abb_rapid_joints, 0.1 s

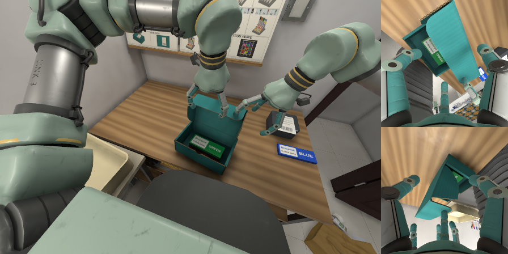R joints 94 36 -73 106 -109 106 50, 469 -82 217, 0 36 -93, -98 19 7, 108, tips 0 -61 147, 53 30 147, -55 31 146. L joints 119 26 -95 112 -105 102 41, 445 67 259, 20 -4 -98, 96 -21 20, 111, tips 0 76 147, 50 -29 147, -49 -28 147. Torso joints 280. Base. Head 18 49. Camera 99 25 532, 62 21 -75, 31 -95 0
T_ROB_R: MoveAbsJ [93.6,35.7,-73.1,105.6,-109.2,105.9,50.3], vmax, fine, tool0;
T_ROB_R: g_MoveTo 107.6;
T_ROB_R: Set_thumb [0.0,-61.4,146.7];
T_ROB_R: Set_index [52.9,30.3,146.7];
T_ROB_R: Set_middle [-54.8,31.1,146.3];
T_ROB_L: MoveAbsJ [119.3,26.1,-95.3,111.9,-105.5,101.6,40.9], vmax, fine, tool0;
T_ROB_L: g_MoveTo 111.1;
T_ROB_L: Set_thumb [0.0,76.4,147.2];
T_ROB_L: Set_index [49.7,-28.9,146.6];
T_ROB_L: Set_middle [-49.4,-28.3,146.8];
Set_torso [279.7];
Set_base [0.0,0.0,0.0];
Set_head [18.2,48.7];

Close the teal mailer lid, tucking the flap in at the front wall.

T_ROB_R: MoveAbsJ [93.7,35.7,-73.4,105.7,-109.5,106.0,50.4], vmax, fine, tool0;
T_ROB_R: g_MoveTo 103.2;
T_ROB_R: Set_thumb [0.0,-61.6,146.6];
T_ROB_R: Set_index [53.1,30.6,146.7];
T_ROB_R: Set_middle [-49.0,26.8,146.6];
T_ROB_L: MoveAbsJ [118.0,20.0,-99.6,93.7,-100.2,106.3,25.1], vmax, fine, tool0;
T_ROB_L: g_MoveTo 99.2;
T_ROB_L: Set_thumb [0.0,63.4,146.2];
T_ROB_L: Set_index [45.7,-26.4,146.5];
T_ROB_L: Set_middle [-45.9,-26.1,146.7];
Set_base [0.1,0.0,0.0];
